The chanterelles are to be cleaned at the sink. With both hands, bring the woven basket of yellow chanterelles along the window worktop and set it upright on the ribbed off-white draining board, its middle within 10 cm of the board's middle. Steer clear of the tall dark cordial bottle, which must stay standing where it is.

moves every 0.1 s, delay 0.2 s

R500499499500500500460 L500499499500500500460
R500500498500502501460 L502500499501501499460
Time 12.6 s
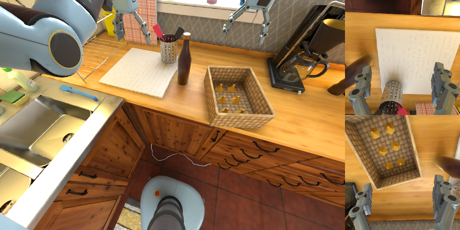C557 R561550361500600500405500531104e556496281 L464557374501600500405500532104e445525301

R502502497501506503460 L506501498502502498460
R505506495501513507460 L513504496503505496464
R508510491501520510471 L521506494505508494500
R511513488502527513500 L528509491507510492500
R513516486503531515500 L532510489507511491500
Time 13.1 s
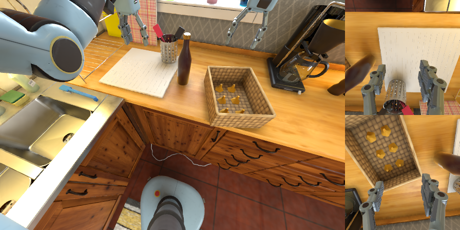C557 R562552360494600502410494542064e557499280 L467558373505600503407503536058e445527299

R516517485503533516500 L532511486507511490500
R517517485503534516500 L531511485507511490500
R517517484503534516500 L531511483507511490500
R517516483503534516500 L531510483507511490500
R518515482503533516500 L531510482506511490500
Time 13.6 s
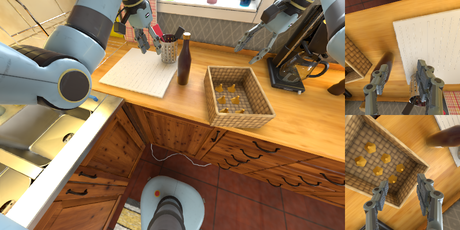C557 R569560354473595516449472581056e565517269 L482563367521597513416511554056e447535290

R518515481503533516500 L531510482506511490500
R517514480502533516500 L531510483507511489500
R517513480502534516500 L531509483507511489500
R516511479502533517500 L531508484508511489500
R516511478503533517500 L532508485508511489500
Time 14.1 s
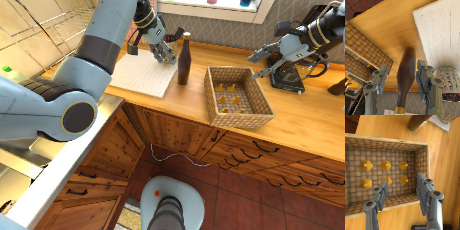C557 R578567344464585539510462592056e573534250 L498568359541590518431517570056e451542278

R516511478503533518500 L534509488509511488500
R516510477503533518500 L535509492509511488500
R517510477502532519500 L535510496510511488500
R517510476503531520500 L534509500510510488500
R519510475503531520500 L533510505511508489500
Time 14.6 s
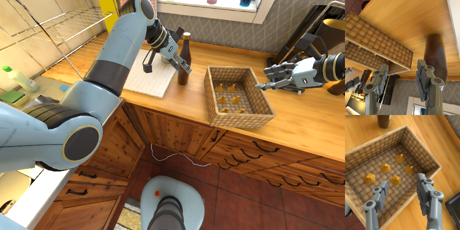C557 R586572334469572562568471567056e578545226 L515573353561577521449517584056e455546268

R520511474504531519500 L532510510511507490500
R519510475504529518500 L528510513510505492500
R517510477504525516500 L522508514509504494500
R514507482503519512500 L515507512507502496500
R510505488502513508500 L509504510505501497500
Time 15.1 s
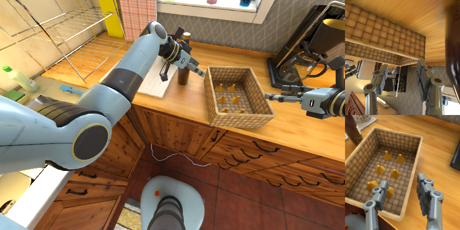C557 R595577321484560578597498522056e581548202 L531578357575561524463509592056e459545268

R505503494501507504500 L504502506
hold
R500500499
hold
hold
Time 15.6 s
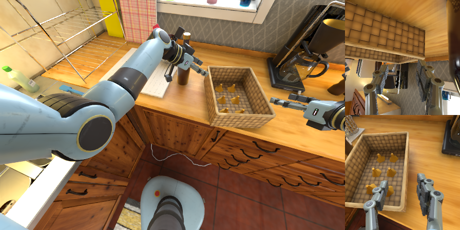C557 R599579317490557582600508506056e582548193 L534579360578557526465505593056e461543271

R500507502
R500515505 L500500500
R499524509
R499529512500501499500
R499530513
R499526511
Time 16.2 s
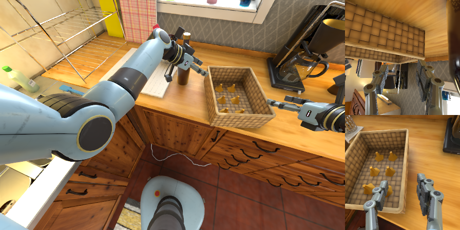C557 R599585319490557582599507507056e580548196 L534579361578557526465505593056e461543271

R499518508500500500500
R499511505
R500505502
hold
hold
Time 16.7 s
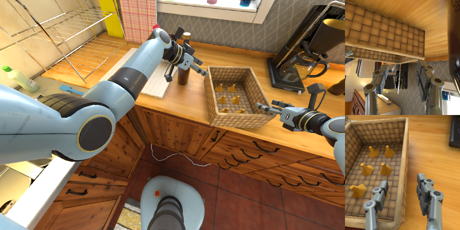C557 R599596324491557582600507506056e576550203 L534579361577557526465505593056e461543271

R500500500500500500460
R500500500500500500460
R500499500500500500460
R499499499500500500460
R499500499500500500470
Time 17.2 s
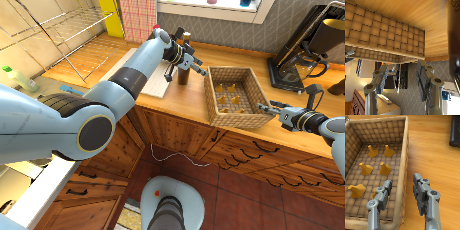C557 R599597324491557582600507506037e576550204 L534579361578557526465505593056e461543271

hold
hold
hold
hold
hold
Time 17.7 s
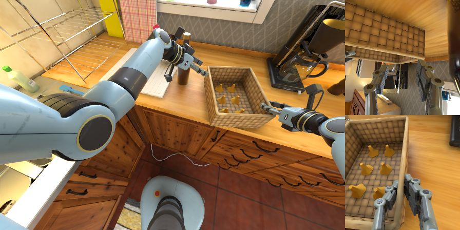C557 R598597324491557582600507506005e576550204 L534579361578557526465505593056e461543271

R501500500500498500500
R502500500500496500500
R503500500500492499500
R503501500500489498500
R503500500500487498500 L501499499
R503500501500486498500
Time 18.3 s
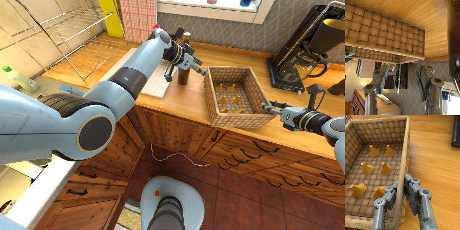C557 R599597324487557581599508511005e578549205 L534579361578557526465505593056e461543271

R503500501500485498500
R501500502500485498500
R500500502500486498500 L501500499
R499500502500487499500 L501499499501501500500
R499500502500490499500
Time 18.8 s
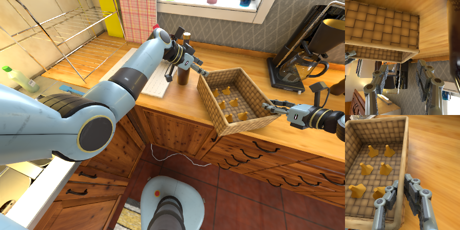C557 R600597325469557576594506533005e585546211 L535579360577557526465505593056e461543271

R499500501501493499500 L500499499
hold
hold
hold
hold
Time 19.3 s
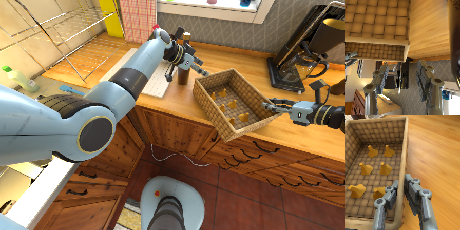C557 R600597326459557571588506546005e588544216 L535579360578557526465504594056e462543271

L503504502
L506509505499501500500
L510515507499502500500
L511520509500502500500
L512523508500502499500
L512524506
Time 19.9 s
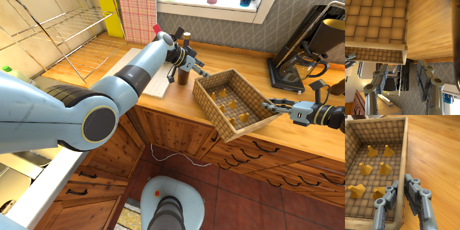C557 R600597326459557571589506546005e588544216 L538584362578557524467505594056e463541274

L510522504
L509519502500500501500
L506514501
L504509501
hold
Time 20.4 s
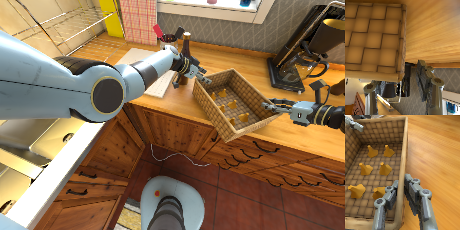C557 R600597326459557571588505546005e588544216 L543594365579557523469505595056e466535283

hold
L500500499
L500500499500500500460
L500500499500500500460
L500500500500500500460
L500500500500500500460
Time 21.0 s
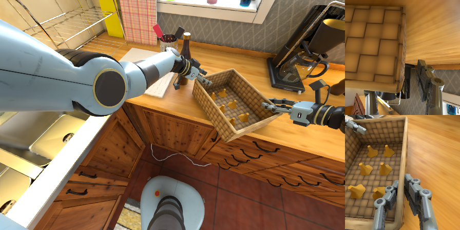C557 R600597326459557571588505546005e588544216 L544596365579557523469505595056e467533285

L500499500500500500465
hold
hold
hold
hold
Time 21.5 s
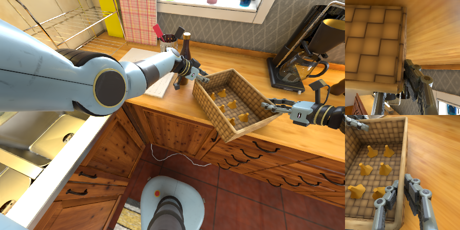C557 R599597326459557571588505546005e588544216 L544596365579557523469505595006e467533285

hold
R498497498500498499500 L496497498500499500500
R494494497500497499500 L491493495500498500500
R487488494500495499500 L482488488500496500500
R481484491500493499500 L473483481500494500500
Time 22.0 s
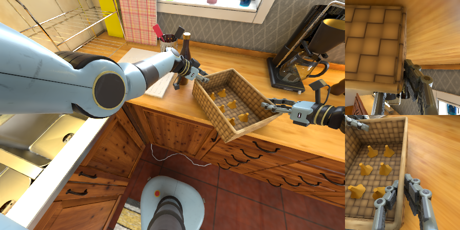C557 R599596326458557571588505547005e588544216 L543596364579557523469505595005e467534284

R475481490499490499500 L464481475500492500500
R470480490499488500500 L459480472500491500500
R467481492499487500500 L457482472500490499500
R466483493499487500500 L455484473500490499500
R464486495499487500500 L454485474500490500500
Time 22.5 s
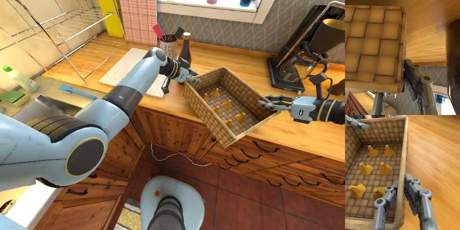C557 R588588322450557565581506558005e586546213 L528588354575557533457505590005e458547263

R461488497500487501500 L452486475500489500500
R459490501500487501500 L451489477500489500500
R457491504499486500500 L449491480500488500500
R454494510499486500500 L447494485500488500500
R452497514500486501500 L446497490500488500500
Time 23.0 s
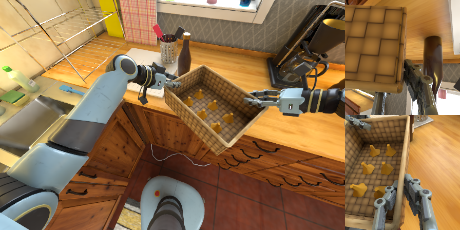C557 R569582321437557553568507573005e579548215 L504582341568557546441505581005e442552241

R451499520500488501500 L447498498500489501500
R452499525500489501500 L448498504500489501500
R453499529500491500500 L451499512500490501500
R455499532500492500500 L454500518500491501500
R458499535500494500500 L457499525500493501500
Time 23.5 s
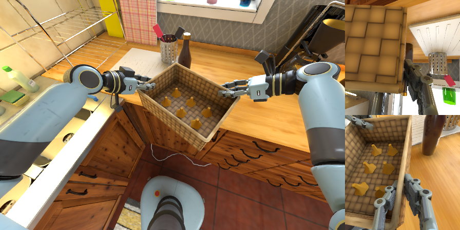C557 R545582331427557538551509585005e565546231 L478581339558557559427504568005e417549231

R461499538500495501500 L460499529500494501500
R464500539500497500500 L463499534500495501500
R466500539500498500500 L466500536499496501500
R472499534 L471499534499497501500
R478499529 L477499529500497501500
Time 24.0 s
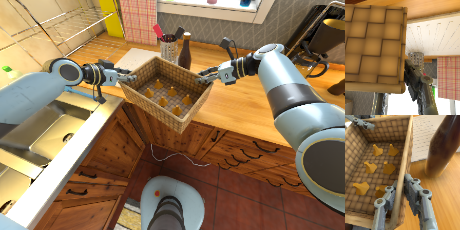C557 R525582349424557531544510589005e556535252 L458581352551557565421502561005e399542240

R486499520 L485499520
R492499512 L491499512
L496499505
R500499501
L500499500
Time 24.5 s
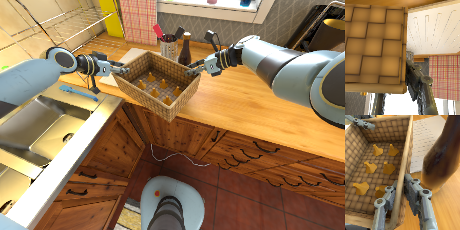C557 R516582360424557530543511589005e555520268 L449581363549557566420501560005e395539250

hold
hold
R501501500e500503499 L500502500
R501508499e500511499 L500509500e500509501
R501517499e500519499 L500518499e500518500
R500524499e501523500 L499524500e501523500
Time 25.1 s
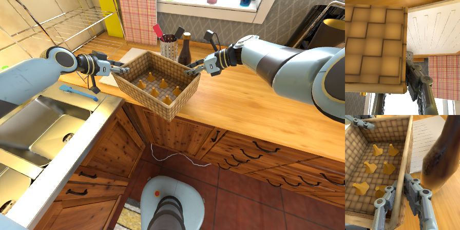C557 R516582360424557531544510589005e556518269 L449581363549557566420501560005e395539250

R500525500e501522501 L499525500e501524500
R501521500e500524499 L499521500e500523501
R501514499e499521497 L500514499e499517501
hold
hold
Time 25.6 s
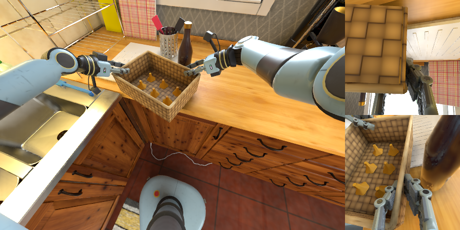C557 R516582360424557531544510589005e556518269 L449582363549557566420501559005e395539250

hold
hold
hold
R500499500500500500500
hold
hold
